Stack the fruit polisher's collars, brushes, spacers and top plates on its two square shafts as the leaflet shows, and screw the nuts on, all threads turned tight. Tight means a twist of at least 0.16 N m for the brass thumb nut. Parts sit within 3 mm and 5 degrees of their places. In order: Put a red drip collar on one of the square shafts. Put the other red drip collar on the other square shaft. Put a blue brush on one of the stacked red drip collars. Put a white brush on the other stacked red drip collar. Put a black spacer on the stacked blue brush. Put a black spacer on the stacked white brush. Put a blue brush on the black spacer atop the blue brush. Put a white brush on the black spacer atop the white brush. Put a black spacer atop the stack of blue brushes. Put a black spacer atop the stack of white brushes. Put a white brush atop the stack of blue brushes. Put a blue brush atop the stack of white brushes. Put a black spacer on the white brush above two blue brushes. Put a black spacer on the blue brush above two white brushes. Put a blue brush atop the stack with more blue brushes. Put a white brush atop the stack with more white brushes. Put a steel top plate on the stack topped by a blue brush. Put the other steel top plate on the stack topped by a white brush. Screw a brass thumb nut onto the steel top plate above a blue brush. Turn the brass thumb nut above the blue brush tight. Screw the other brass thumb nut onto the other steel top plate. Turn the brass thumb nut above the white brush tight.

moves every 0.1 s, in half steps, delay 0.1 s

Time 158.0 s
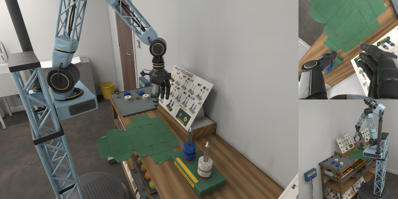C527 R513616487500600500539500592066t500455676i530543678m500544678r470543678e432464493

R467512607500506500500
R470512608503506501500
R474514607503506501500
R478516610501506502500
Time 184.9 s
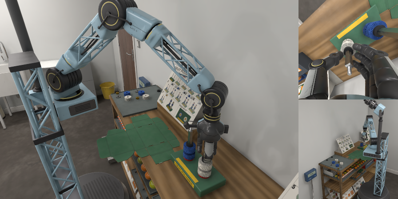C527 R560637405501600502524498597037t500472676i530523677m500531678r470523677e474501449

R483406551500506500500t500488500i500515501m500510500r500515501
R476420573501506502500t500488500i500514501m500511500r500514501
R473436587501508502500t500489500i500511500m500509500r500511500
R467454597501508502500i500507500m500505500r500507500
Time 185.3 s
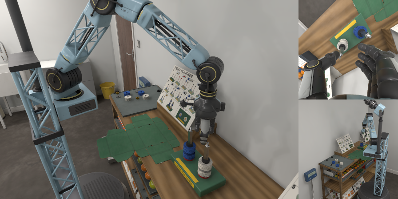C527 R557620415501600502528498596058t500460676i530538678m500542678r470538678e467491456

R466466603499506503500m500501500
R466478605499506503500m500499500
R465486608501506502500
R464494607501506502500
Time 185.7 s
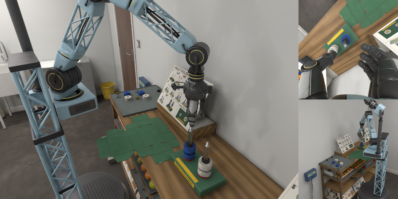C527 R550613437501600501533498594070t500453676i530545678m500546678r470544678e458480469

R464498607500506500500
R465504608501506502500
R465508608501506502500
R464510607501506502500
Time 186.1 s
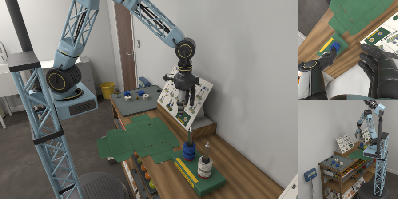C527 R541612462501600501538498593069t500453676i530545678m500545678r470545678e450473481

R464512607500508500500
R464514607500506500500
R464518607501506502500
R466520605501506502500
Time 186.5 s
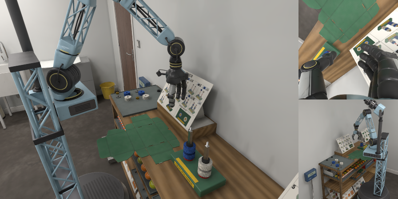C527 R534615482501600501542499591069t500453676i530545678m500545678r470545678e446471488

R466522605500506500500
R466522605500506500500
R464522607501506502500
R466524605501506502500
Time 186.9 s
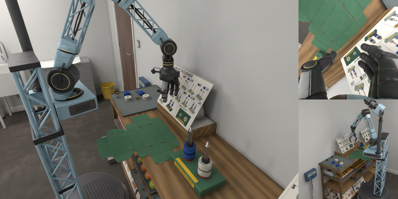C527 R527620505501600501546499589069t500453676i530545678m500545678r470545678e444470497

R466526605500506500500
R465528604500508500500
R465530604500508500500
R466530603502506499500
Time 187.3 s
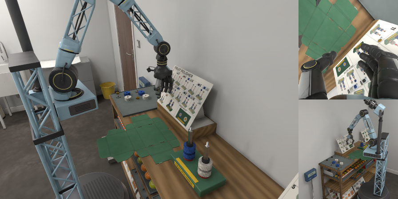C527 R518626530500600500552500586069t500453676i530545678m500545678r470545678e444471509

R466530603502506499500
R465530604500506500500
R466532603500506500500
R466534603500506500500
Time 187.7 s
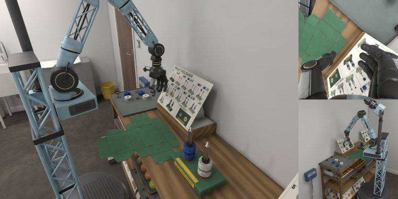C527 R511633552500600500556500583069t500453676i530545678m500545678r470545678e445474521

R465534601501506502500e503522567
R466534603502506499500
R466536603502506499500
R467538600502506499500
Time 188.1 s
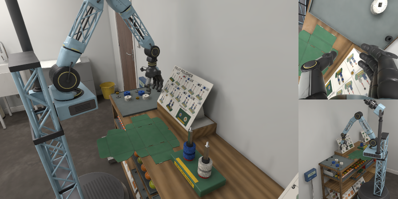C527 R504639571500600500559500581069t500453676i530545678m500545678r470545678e446478533

R467540600500506500500
R467542600500506500500
R466544598502506499500
R466546595502506499500
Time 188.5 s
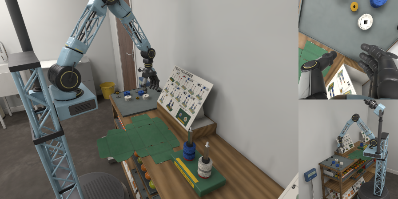C527 R497648593500600499563501578069t500453676i530545678m500545678r470545678e445486548

R470548593502506499500
R473552584502506499500
R478550569502506499500
R487540542
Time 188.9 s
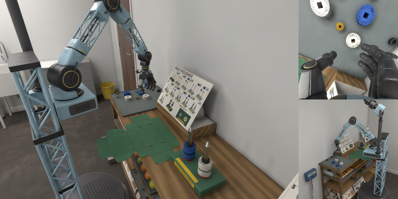C527 R491658612500600499567500575069t500453676i530545678m500545678r470545678e444496563

R494530520
R499516506
hold
hold
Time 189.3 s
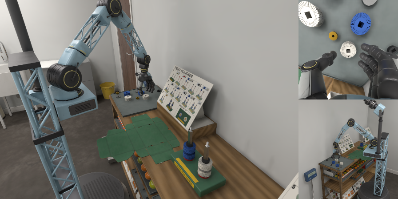C527 R489665619500600500568500574069t500453676i530545678m500545678r470545678e445501569

hold
R500500500
R500506500
R500516500
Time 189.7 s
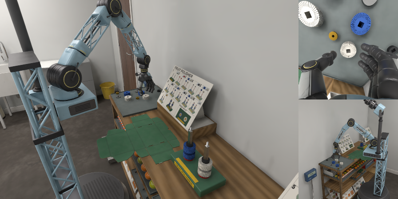C527 R489665619500600500568500574069t500453676i530545678m500545678r470545678e445501569

R500528500
R499538498500502500500
R497534499
R499524498
